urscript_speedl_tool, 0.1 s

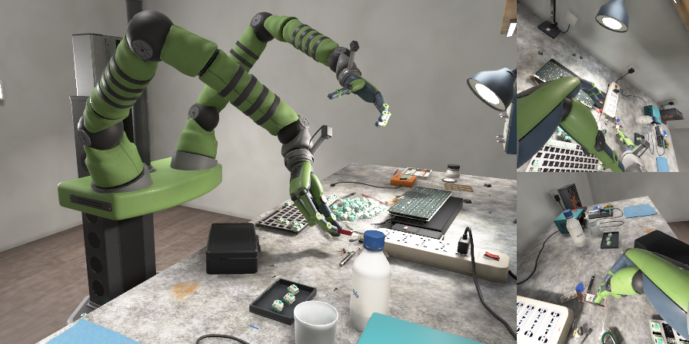R 159 294 782, 57 77 -27, -57 14 -81, 0, tips 17 32 147, 16 47 143, 6 34 74. L 251 65 1030, -43 42 -80, -87 -43 24, 118, tips 15 27 141, 23 -110 144, 6 -110 144. Camera 345, 0 22 97, 100 -1 0

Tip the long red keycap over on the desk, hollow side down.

speedl(in_tool([-0.020, 0.053, -0.021, -0.31, 0.08, -0.69]), a=5) # right
rq_move(255) # right
set_thumb([0.000, 0.000, 0.000]) # right
set_index([0.000, 0.000, 0.000]) # right
set_middle([0.000, 0.000, 0.000]) # right
speedl(in_tool([0.000, 0.000, 0.000, 0.00, 0.00, 0.00]), a=5) # left
rq_move(0) # left
set_thumb([0.000, 0.000, 0.000]) # left
set_index([0.000, 0.000, 0.000]) # left
set_middle([0.000, 0.000, 0.000]) # left
